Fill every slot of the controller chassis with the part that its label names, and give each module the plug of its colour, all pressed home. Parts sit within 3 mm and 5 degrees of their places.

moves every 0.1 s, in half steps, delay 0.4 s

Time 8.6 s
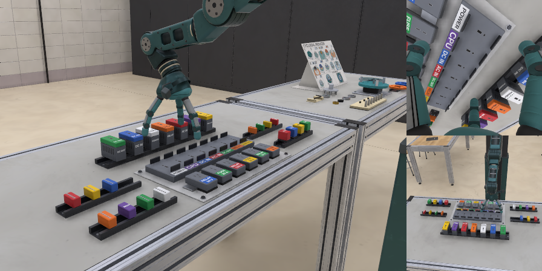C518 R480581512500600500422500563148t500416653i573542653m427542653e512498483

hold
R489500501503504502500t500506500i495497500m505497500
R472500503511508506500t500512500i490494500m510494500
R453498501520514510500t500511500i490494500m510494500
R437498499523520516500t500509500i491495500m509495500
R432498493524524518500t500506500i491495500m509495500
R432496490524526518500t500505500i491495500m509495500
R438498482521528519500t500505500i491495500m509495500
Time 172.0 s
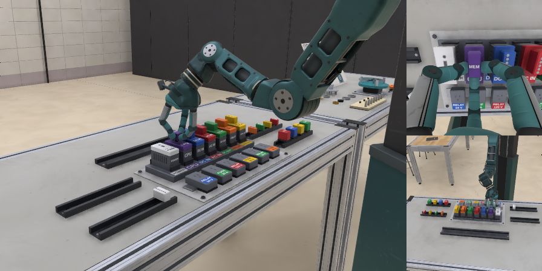C518 R483585511487598513594508534013t500484650i515509651m491505649e551547464

R496534506i458476460m536479463
hold
hold
hold
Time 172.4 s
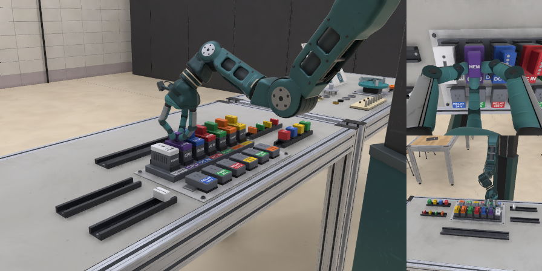C518 R483586511490599508594507533013t500484650i515509650m491505649e549545467

hold
R496516504t500519490i475486484m521488484
R498508502t500501500i499500500m501500500
R498504502t500499500i501500500m499500500
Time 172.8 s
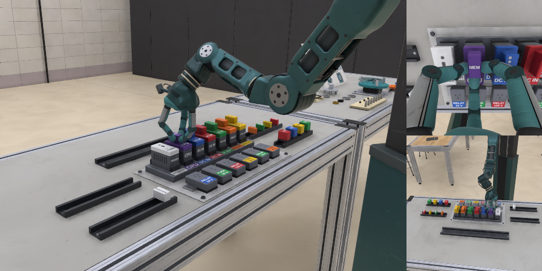C518 R483587511491599507594506533013t500484650i515509650m491505649e549545467

R500502502t500499500m499500500
R500500502t500499500i501500500m499500500
R500496500t500498500i501501500m499501500
R500496500t500492500i506503500m490506501
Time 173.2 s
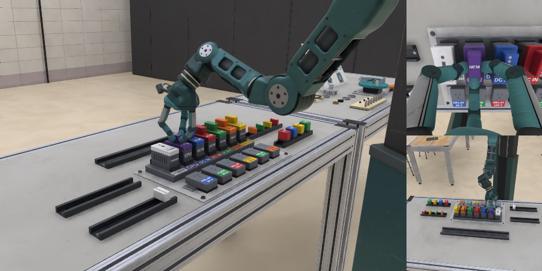C518 R483587511491599507594506533016t500482651i516510651m490506649e549545467

R500494502t500489501i507504501m488507502
R500492500t500493501
R500486498m494503502
R500474494t500500501
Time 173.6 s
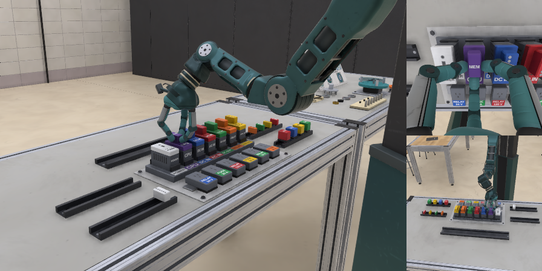C518 R483587511492599506594505533023t500478651i519511651m486508650e549545467

R501462488
R498462462500498502500
R495470434502498502500t500502500i498499500m502499500
R494484410502500502500t500503499i496498499m505497499
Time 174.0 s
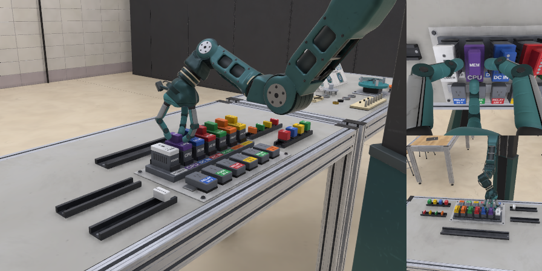C518 R483584511492600506594505533040t500471652i525514652m476514652e548545467

R495492400504500502500t500516494i480488491m521488490
R493500396504500504500t500503500i498499500m501499500
R493502396504498504500t500510496i487493494m513493494
R493508396502498504500t500494503i508505504m491505504
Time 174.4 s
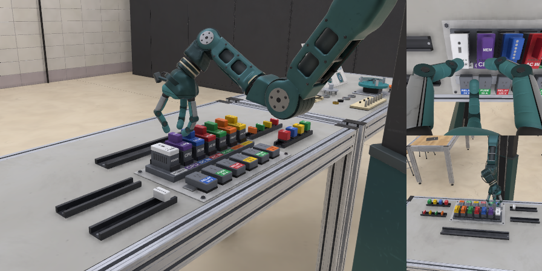C518 R482577502491599507594506534038t500472652i524514652m477513652e549546464

R493516398502500504500m492504503
R493530402502500504500
R495542408504500504500
R496558426
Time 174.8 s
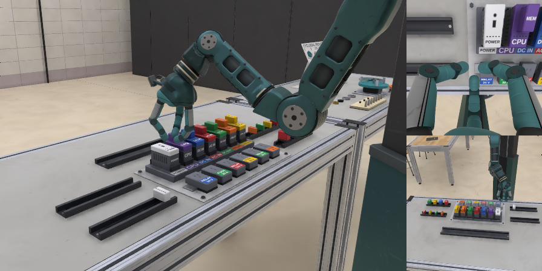C518 R481577480488599510593508535013t500482649i512507648m489506648e553552451

R497568446502498502500
R500564470
R501550486500500502500
R500526498
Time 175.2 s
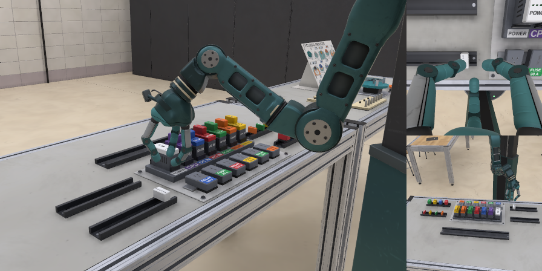C518 R480584460485598512593509535031t500476652i521512652m479512652e560556441

R500510500
hold
hold
R502516500
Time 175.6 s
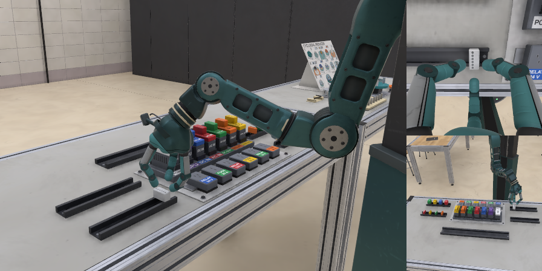C518 R479596454485598513593510535032t500475652i521512652m479512652e566558437

R502532500502500502500t500502500i498499500m501499500
R502534500t500508500i494496500m506496500
R500526498t500503499i496498499m504498499
R500516498t500516493i480488489m520488489
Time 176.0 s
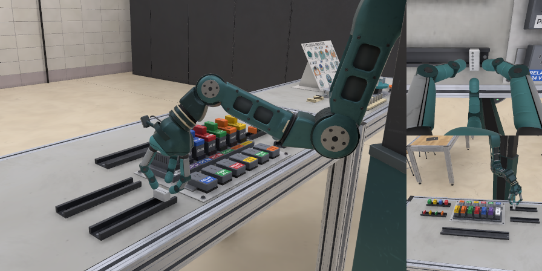C518 R479596454484598513593510535032t500475652i521512652m479512652e566558437

R500510500t500499500i501500500m502499500
R500504500t500497501m496502503
Rt500513494i483490491m512493494
Rt500529483i466480473m531482475
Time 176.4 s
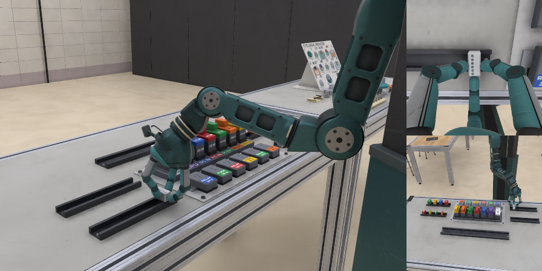C518 R479603454484598514593511535022t500480652i517510652m484509651e568558436

Rt500536474i458476459m538478461
Rm535480464
Rt500530480i464479468m530483473
R500496500t500525485i469482475m524486480
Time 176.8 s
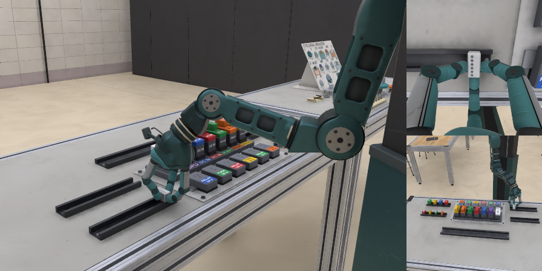C518 R479603454484598514593511535014t500482651i515509651m490506649e568558436

R500478502i470482476m523486481
R500458504i469482476
R497436518
R496424538
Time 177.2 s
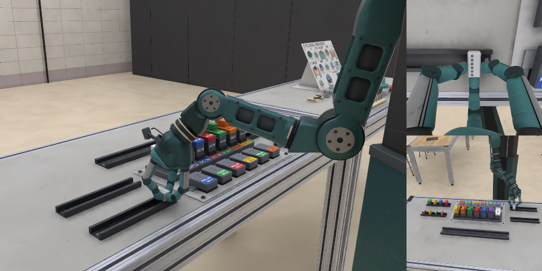C518 R480603454484598514593511535013t500483650i515508650m491505649e568558436

R493426562
R492442580502500500500
R489458594
R489472600502500502500i470481476
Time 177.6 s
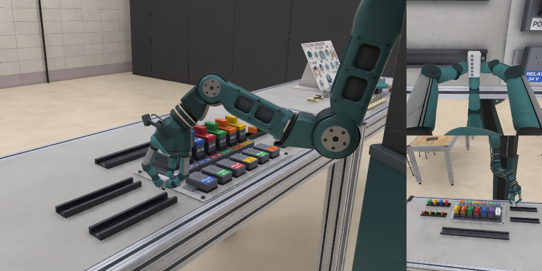C518 R479594457483598514593511535013t500482650i515508650m491505649e567558437

R489482604i470481476
R491488604i470481475
R491492596502502500500i470481475
R492498584i470480475
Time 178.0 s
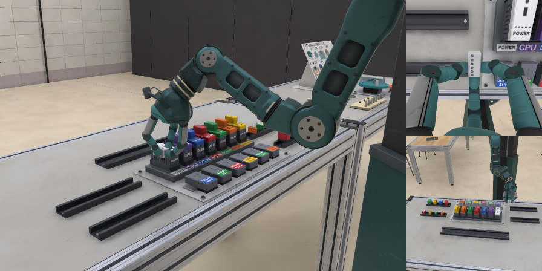C518 R477582474483597514593511535013t500482650i515508650m491505649e558556443

R493508558502500502500i470480475
R496516532502500502500i470480475
R499512512i470480475
Ri470480475
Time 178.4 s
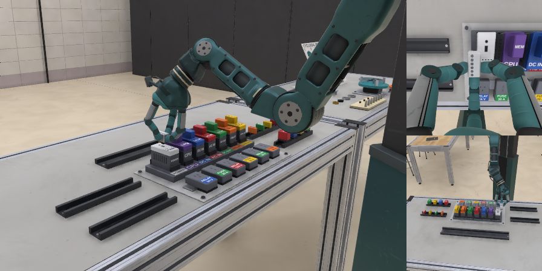C518 R475580494482597515593512535013t500482650i515508650m491505649e552551454

R500500500i470480475
Ri470480475
Ri470480475
R500506500498498498500i470480475m523487482
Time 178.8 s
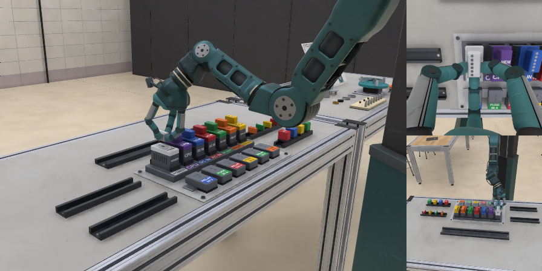C518 R474582501481597516593512535013t500482650i515508650m491505649e550549458

R500512500496496494500i470479475
R500514502t501525485i470479475
R500514502498500498500t501525485i470479475
R500516502494500496500t501525485i470479475
R498514502492500492500t501525485i470479475
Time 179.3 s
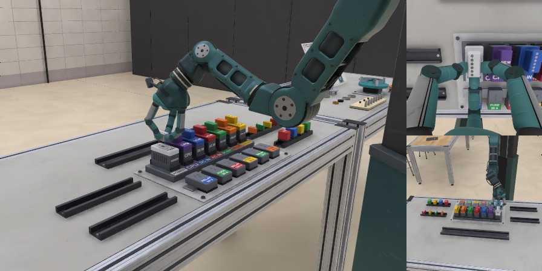C518 R474583501482597515593512535013t500482650i515508650m491505649e550549458

R498514502t501528482i467477470m527485477
Rt501531479i464475465m530482472
R498512500498500498500t501534475i461474459m533481467
R500510500t501534475i461474459
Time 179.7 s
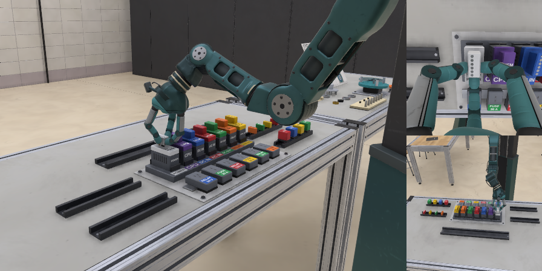C518 R474585501484598513593510536013t500483650i515508650m491505649e549548460

Rt501534475i461474459m533481468
R498516502496500496500i461474459
R498524504494500494500i461474459
R496528504t501534476i461474459
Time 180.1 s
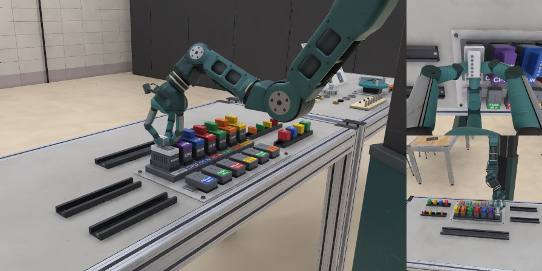C518 R474586501487599511593508536013t500483650i514508650m491505649e547547461

R496532504t501534476i461474459
R496526504498500498500i460477461m534480464
hold
hold
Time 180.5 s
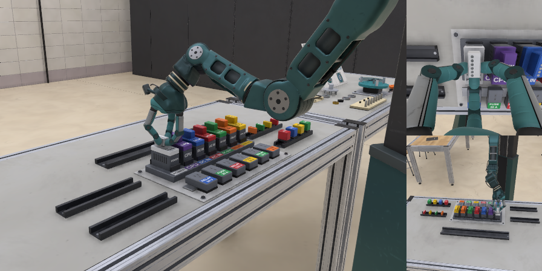C518 R474587501488599509593508536013t500483650i514508650m491505648e546546462

R496516504t500527483i467481473m528484475
R498508502t500510495i487493493m511494493
R498504502t500499500i500500501m500500501
R500502500t500499500i501500500m499500500
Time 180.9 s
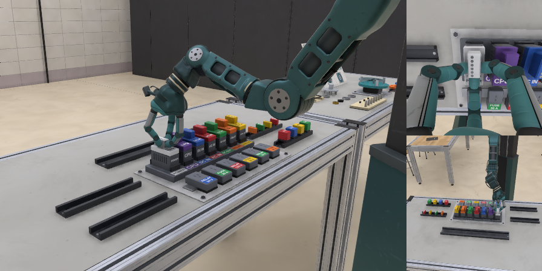C518 R474587501488599509593508536013t500483650i515508650m491505648e547546462

R500500500t500499500i501501500m499500500
R500500500t500499499i501501499m499501499
R500498500t500495500i505503500m493504500
R500494500t500491501i507504501m489507502
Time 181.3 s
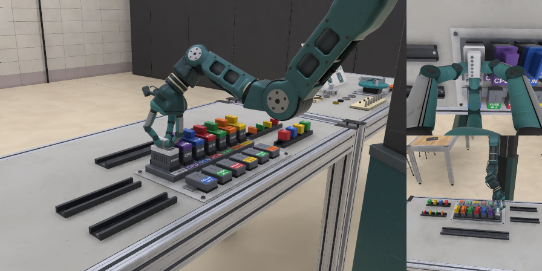C518 R474587501489599509593507536015t500481650i515509650m490506649e547546462

R500490500t500492502i506504502m489506503
R500484500t500496502m492504503
R500470500i502501501
R500456500
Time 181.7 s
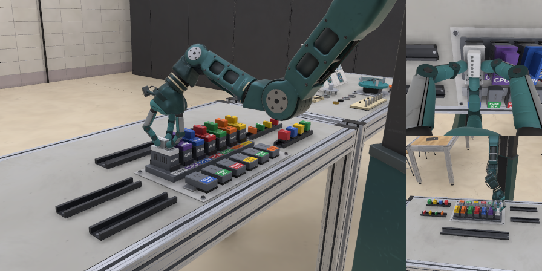C518 R475587501490599508593507536025t500477650i519511650m486508649e547546462

R498450502m499501500
R496452504
R496464504
R498478502
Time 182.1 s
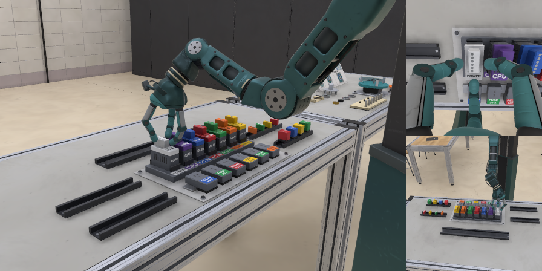C518 R475581501489599508593507536040t500471652i524514652m476514652e545545463

hold
hold
hold
hold
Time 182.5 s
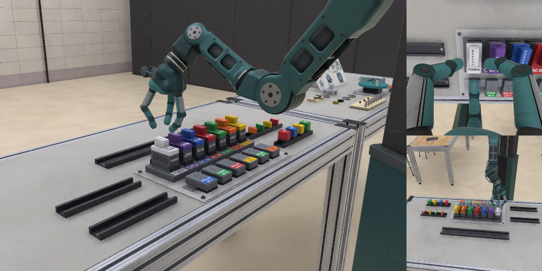C518 R474573502490599508593507536040t500471652i524514652m475514652e543543464

B498500494
B493500483
B488500468
R504498498 B483501455
R504496500 B479501444
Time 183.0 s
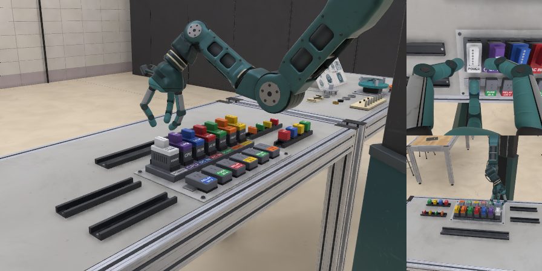C518 R474573502490599508593507536040t500471652i524514652m475514652e543543465

B476501435
B473502428
R500502500 B471502421
B469502419
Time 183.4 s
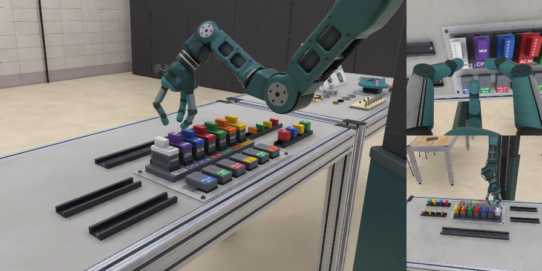C518 R484573507491599509596507526040t500471652i524514652m475514652e548543464

B469503418
B469503418
B471503422
B473502430
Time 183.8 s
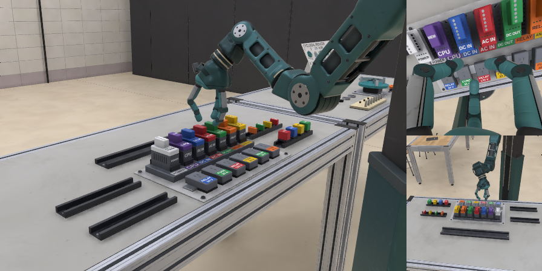C518 R508573515492599511600507506040t500471652i524514652m475514652e561543460

B476502438
R498500501 B479502447
B483501457
B488501470
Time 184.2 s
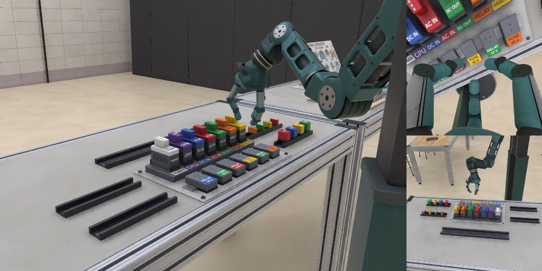C518 R539573518495599512598507481040t500471652i524514652m475514652e577543450

R498500501 B493501483
R497502502 B499501494
B508501501
B519501504
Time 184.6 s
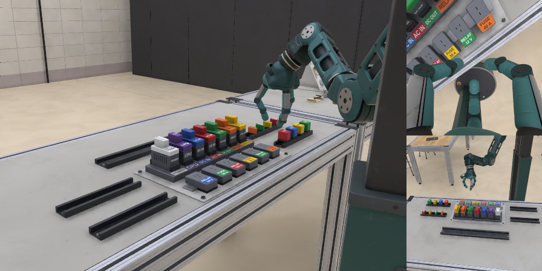C518 R554573516497599513595507468040t500471652i524514652m475514652e584543444

B530501505
B540501505
B549501506
B557501508
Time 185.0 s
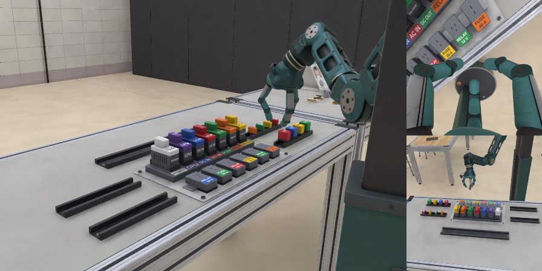C518 R555573517497599513594507468040t500471652i524514652m475514652e584543444

B563501510
B567501512
B570501513
B571501513
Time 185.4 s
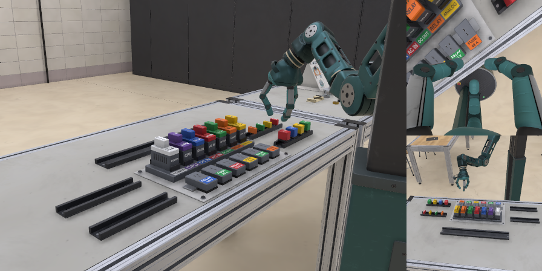C518 R558573533497599513595507470040t500471652i524514652m475514652e589543458

R500500500 B569501512
B566501512
B561500511
B554500510
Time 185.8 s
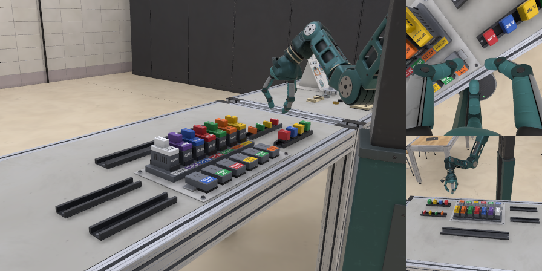C518 R563573558496599513596507474040t500471652i524514652m475514652e596543484

B546500509
B537500508
B527500505
B516500503
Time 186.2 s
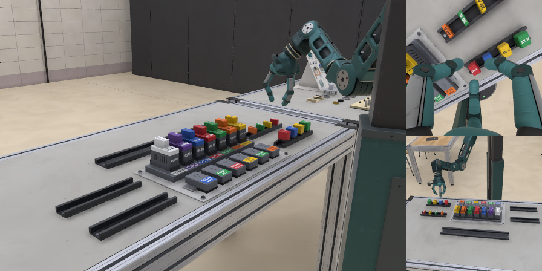C518 R568573585496599512597507477040t500471652i524514652m475514652e604543515

hold
hold
hold
hold
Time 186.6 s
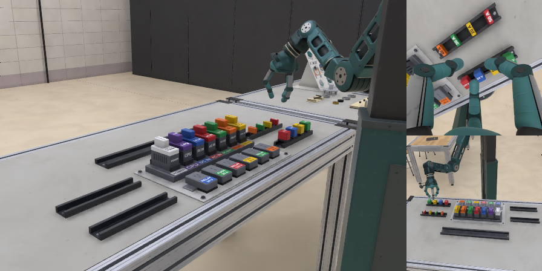C518 R569573596496599512598507479040t500471652i524514652m475514652e607543526

hold
hold
hold
hold
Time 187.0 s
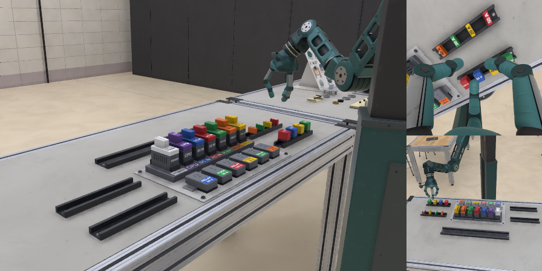C518 R569573595496599513598507479040t500471652i524514652m475514652e607543526

R501506497500496500500t500502500i499499500m501499500
R502514496501490502500t500503499i496498499m504498499
R507518489503482501500t500509496i488493495m512493495
R516518479504474502500t500503499i497498499m503498499
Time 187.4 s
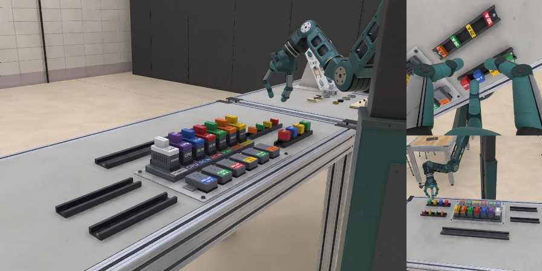C518 R569573595496599512598507479040t500471652i524514652m475514652e607543526

R522526466504468502500t500498502i503502502m497502502
R530536455504464502500
R533544449504462502500
R535550449504464502500t500499500
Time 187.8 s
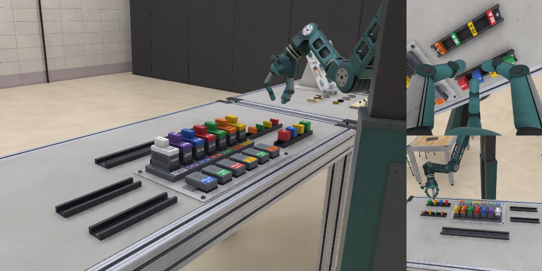C518 R570576593494599513599508488026t500477650i517510650m482510650e608544525

R531548454504466502500
R527544459504470502500
R518536471503478501500
R510528485500486500500
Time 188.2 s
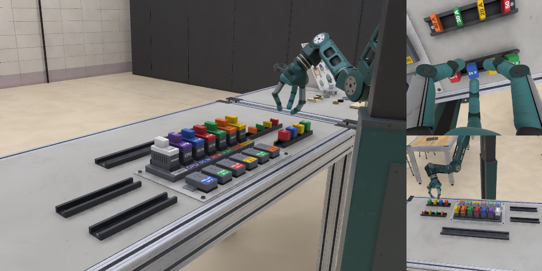C518 R577585583488598514598510518036t500473653i523513653m477513653e614550516

R503516494500492500500
hold
hold
hold
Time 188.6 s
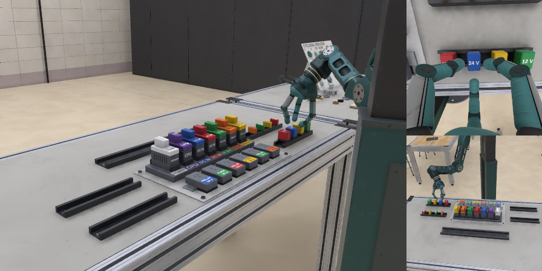C518 R581592577484598514594510533036t500473653i523513653m477513653e616553511

R501514502
R502530503497502499500t500503500i497498500m503498500
R502534503t500509500i492495500m508495500
R501526502t500512500i490494500m510494500
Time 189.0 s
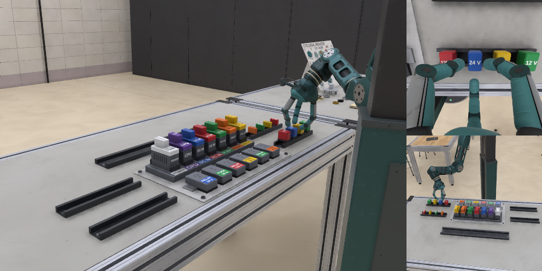C518 R581593576484598514593510535036t500473653i523513653m477513653e617553511

R500516500t500508497i490494495m510494495
R502512499t500522487i472484479m525486481
Rt500534475i458476460m535480465
Rt500537473i456475457m535480465
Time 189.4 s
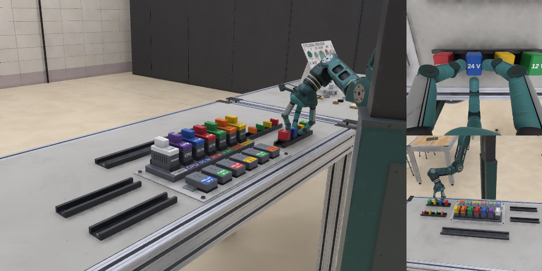C518 R581599577484598513593511535026t500478654i519511654m483510653e617553511

Rm533481468
Rt500536475m532481469
hold
hold
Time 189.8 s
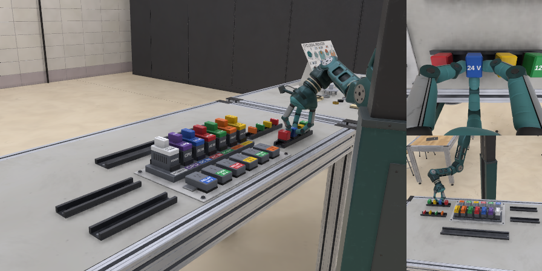C518 R581600577484598513593511535018t500480651i518510651m490506648e617553511

R500480500
R497454495
R484426484t500534477i459475461m530483473
R470416464t500529482i464478470m525486481
R450432441t500526485i467480474m521488485
R436460421500500500500t500530481i463477468m525486480
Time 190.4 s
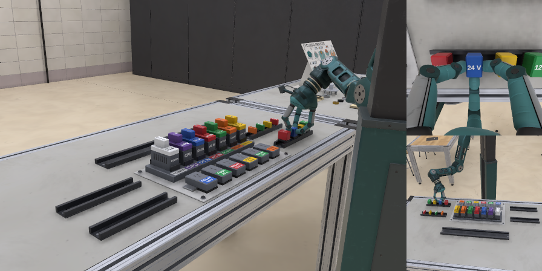C518 R581599577484598513593510535018t500480651i518510651m490506648e617553511

R428484412t500533478i460476463m529484475
R426494411t500536474i457474457m532482470
R426500411t500534477i459475461m530483474
R426500411t500529482i464477469m524486482
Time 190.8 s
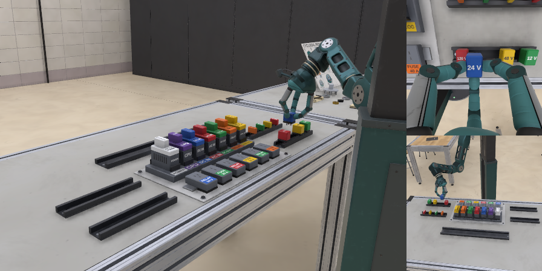C518 R575584570484598513593510534018t500479651i518510652m490506648e615554509

R426500411t500528483i465478471m523487484
R426500411t500531480i462476466m527485479
R426500411t500527484i466478472m521488485
R426500411t501528483i465477471m523488484
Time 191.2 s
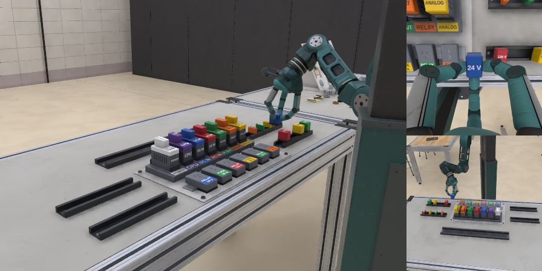C518 R558582549485598513593510534018t500480651i518510651m490506648e612557495

R426500411i466478471m522488484
R426500411t501530481i463476467m525487481
R427500413t501533478i460475462m528484477
R427500413t501536474i458473456m532482472
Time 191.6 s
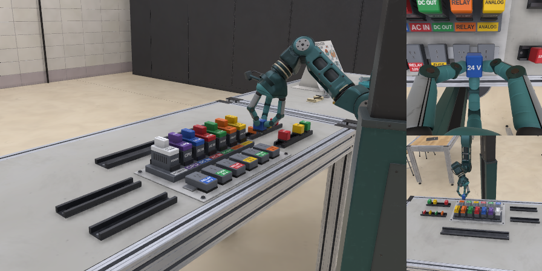C518 R544582533485598513593510534018t500479651i518510652m490506648e610558490

R426500411t501536474i458473456m531483472
R426500411t501536474i458473456
R426504411i458473457m531483473
R427510413t501536474i458473456m531483473
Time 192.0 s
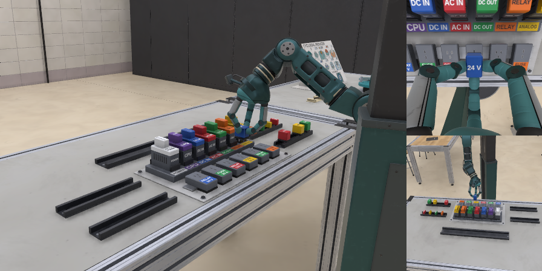C518 R527582512485598513593510534018t500480651i518510651m490506648e604557486

R430520416t501536474i458473456m531483473
R437530423i458473456m531483474
R458540448i458473456m531483474
R479542475t501536474i458473455m530483474
